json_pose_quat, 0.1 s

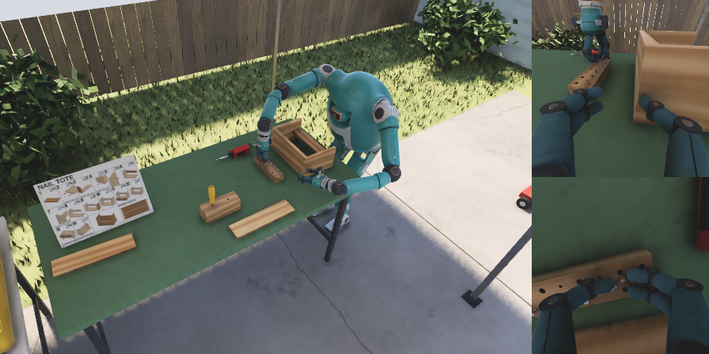R 631 -68 46, -1 -1 -100, -22 -98 1, 16, tips 0 -17 129, 12 16 130, -12 16 130. L 521 170 74, 11 -96 -25, -99 -10 -4, 50, tips 0 34 145, 12 -33 146, -12 -33 146. Base. Camera 1548 1187 1359, -44 -58 -68, -82 56 5
{"right": {"position": [0.631, -0.068, 0.046], "rotation": [0.005, 0.994, -0.111, -0.003], "gripper": 0.016, "thumb": [0.000, -0.017, 0.129], "index": [0.012, 0.016, 0.130], "middle": [-0.012, 0.016, 0.130]}, "left": {"position": [0.521, 0.170, 0.074], "rotation": [0.399, 0.580, -0.538, 0.465], "gripper": 0.050, "thumb": [0.000, 0.034, 0.145], "index": [0.012, -0.033, 0.146], "middle": [-0.012, -0.033, 0.146]}, "base": [0.000, 0.000, 0.000]}

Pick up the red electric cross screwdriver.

{"right": {"position": [0.631, -0.068, 0.039], "rotation": [0.005, 0.994, -0.110, -0.003]}, "left": {"gripper": 0.051, "thumb": [0.000, 0.035, 0.145], "index": [0.012, -0.034, 0.146]}}
